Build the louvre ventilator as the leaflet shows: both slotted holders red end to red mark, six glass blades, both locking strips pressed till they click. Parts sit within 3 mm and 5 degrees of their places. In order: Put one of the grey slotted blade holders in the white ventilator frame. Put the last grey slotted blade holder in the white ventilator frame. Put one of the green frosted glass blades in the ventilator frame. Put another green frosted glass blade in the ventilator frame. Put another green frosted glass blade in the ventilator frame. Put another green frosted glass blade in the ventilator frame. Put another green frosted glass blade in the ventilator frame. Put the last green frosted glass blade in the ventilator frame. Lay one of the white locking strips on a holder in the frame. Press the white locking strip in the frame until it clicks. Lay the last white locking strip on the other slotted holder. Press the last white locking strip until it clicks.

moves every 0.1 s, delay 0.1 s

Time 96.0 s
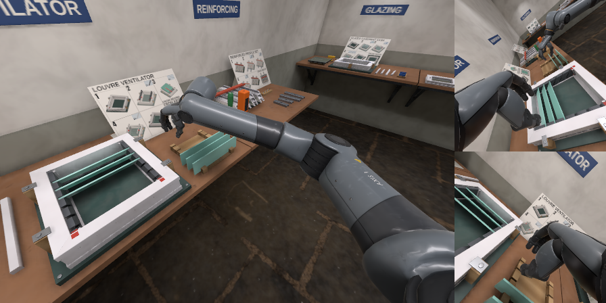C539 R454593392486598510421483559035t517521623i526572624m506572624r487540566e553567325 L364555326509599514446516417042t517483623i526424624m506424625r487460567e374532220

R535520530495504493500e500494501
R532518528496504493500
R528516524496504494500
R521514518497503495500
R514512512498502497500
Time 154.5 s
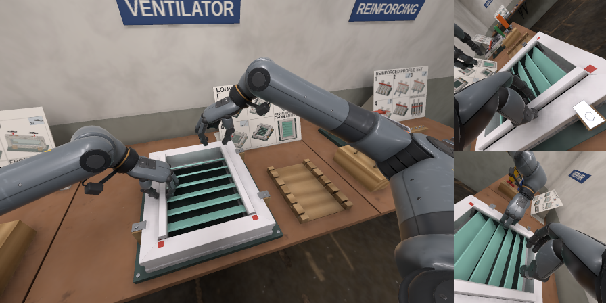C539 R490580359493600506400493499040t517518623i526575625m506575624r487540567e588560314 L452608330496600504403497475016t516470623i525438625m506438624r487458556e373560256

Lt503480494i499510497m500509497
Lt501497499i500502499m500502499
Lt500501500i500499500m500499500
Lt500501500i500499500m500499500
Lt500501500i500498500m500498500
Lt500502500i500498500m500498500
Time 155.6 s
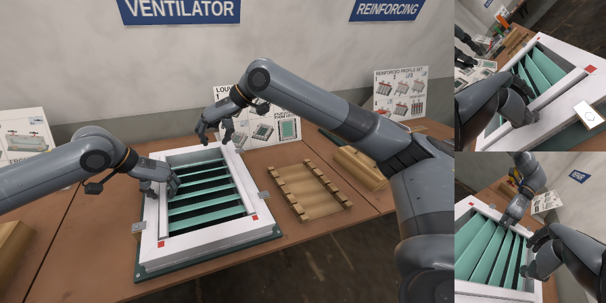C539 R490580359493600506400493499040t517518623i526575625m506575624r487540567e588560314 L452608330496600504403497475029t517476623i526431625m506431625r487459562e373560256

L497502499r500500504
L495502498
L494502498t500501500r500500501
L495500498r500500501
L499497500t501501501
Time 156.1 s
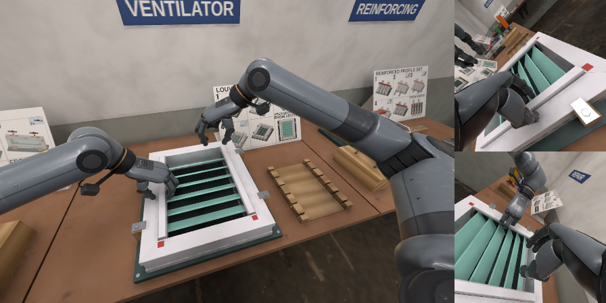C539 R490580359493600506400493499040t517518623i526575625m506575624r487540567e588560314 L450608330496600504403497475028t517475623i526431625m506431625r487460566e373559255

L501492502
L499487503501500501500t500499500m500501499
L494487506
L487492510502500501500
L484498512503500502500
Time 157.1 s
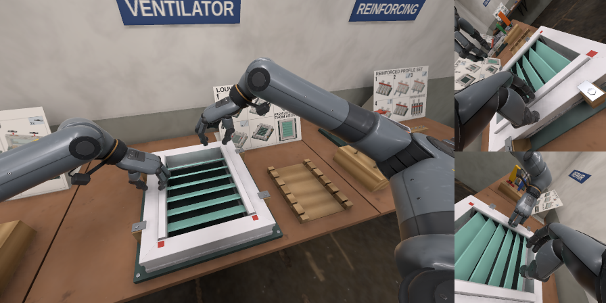C539 R490580360493600506400493499040t517518623i526575625m506575624r487540567e588560314 L444605336493599508403496475027t517476623i525433624m506432624r487460567e373559255

L499514500
L497513499
Li500496501
Li500495501
Li500495502
L497508499t500505500i501488502m500495500
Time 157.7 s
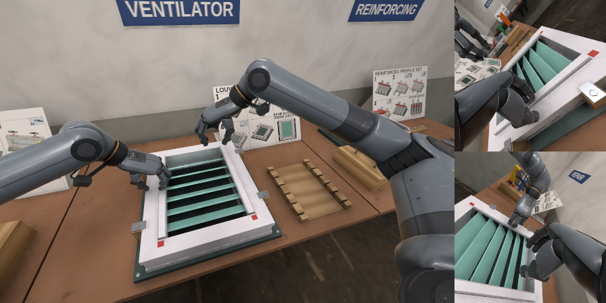C539 R490580360493600506400493499040t517518623i526575625m506575624r487540567e587560314 L444606337494599509403497475026t517475623i525434623m506432624r487460567e372559255

L497499499t500509500i502483502m500491500
L498490500t500508500i502481501
L500486500i501484500
L501481498i500500499
L501474495i499506500
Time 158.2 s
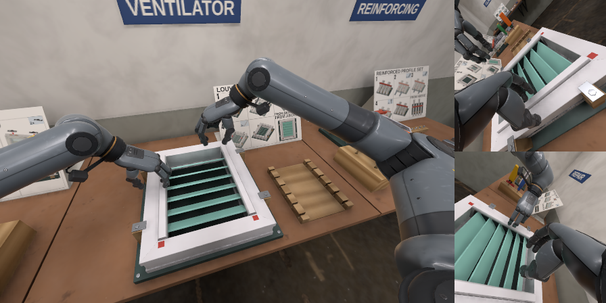C539 R490580359493600505400493499040t517518623i526575625m506575624r487540567e588560314 L444601336493599508403495475049t517484623i527414625m506423624r487460567e373557255

L502466492i499507500e499483496
L505461486i500504500
L507460481
L507461480i500501500
L506465482500500499500
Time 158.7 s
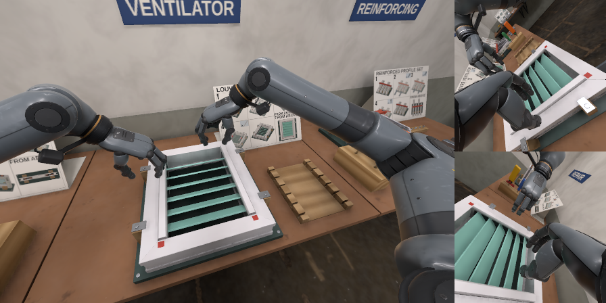C539 R490580359493600505400493499040t517518623i526575625m506575624r487540567e588560314 L445584330492599508403495475046t517484623i526422624m506423624r487460567e372550252

L504475487
L502486492
L501494497
hold
hold
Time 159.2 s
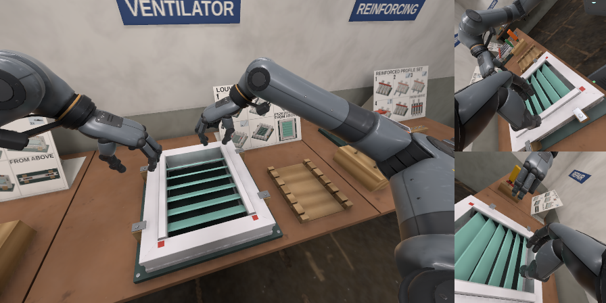C539 R490580359493600506400493499040t517518623i526575625m506575624r487540567e588560314 L447573324493599508403495475045t517484623i526422624m506423624r487460567e372545249

hold
hold
hold
hold
hold
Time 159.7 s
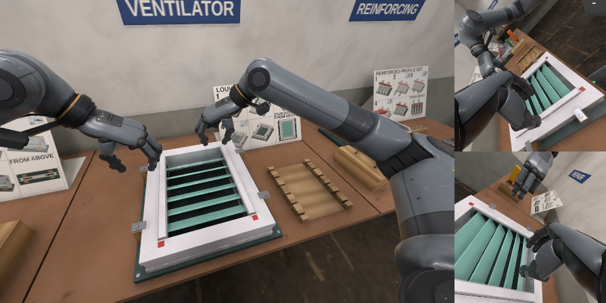C539 R490580359493600506400493499040t517518623i526575625m506575624r487540567e588560314 L447573324493599508403495475045t517484623i526422624m506423624r487460567e372545250

hold
hold
hold
hold
hold
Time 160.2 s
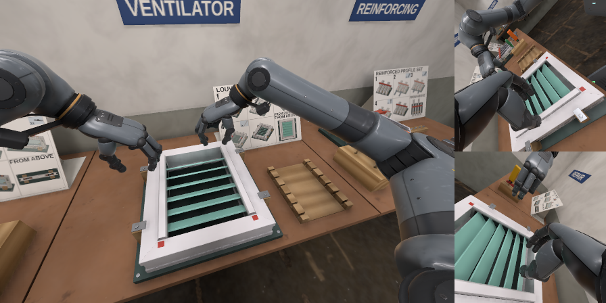C539 R490580359493600506400493499040t517518623i526575625m506575624r487540567e588560314 L447573324493599508403495475045t517484623i526422624m506423624r487460567e372545250

done
